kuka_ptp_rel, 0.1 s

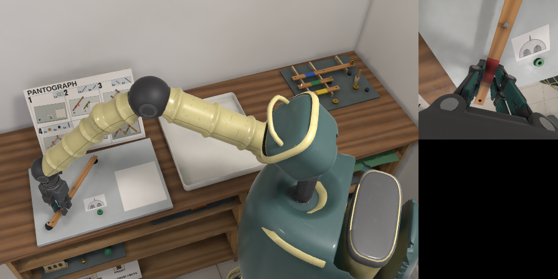R joints 123 -15 14 77 -6 -44 112, 845 64 74, 1 0 -100, -100 -3 -1, 21. Torso joints 588. Base. Camera 68 665 1497, 21 -59 -78, -94 -35 1

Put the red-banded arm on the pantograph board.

PTP_REL {A1 -0.71, A2 0.04, A3 -0.23, A4 -1.53, A5 0.01, A6 -0.85, A7 -0.27}
GRIP(10.0)
